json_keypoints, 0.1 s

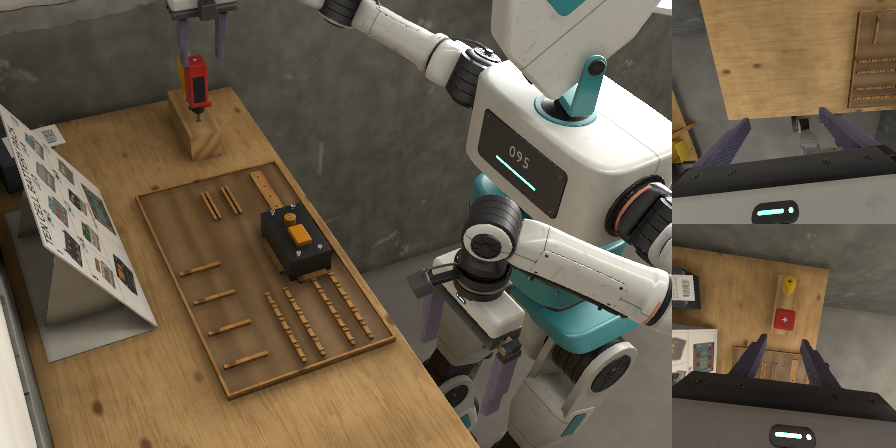R 428 -651 259, -1 -17 -98, -100 9 0, 62. L 441 251 261, 0 0 -100, 0 -100 0, 128. Base. Camera 975 753 1154, -40 -62 -67, -86 50 5
{"right": {"points": [429.4, -630.0, 377.3, 468.6, -654.9, 259.3, 386.8, -647.0, 259.0]}, "left": {"points": [440.8, 250.7, 381.1, 441.0, 176.7, 261.1, 440.8, 324.7, 261.1]}, "base": [0.0, 0.0, 0.000]}

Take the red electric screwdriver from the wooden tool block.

{"right": {"points": [430.5, -648.1, 373.5, 470.4, -676.5, 256.5, 388.6, -668.9, 255.6]}, "base": [-0.1, 0.0, 0.000]}
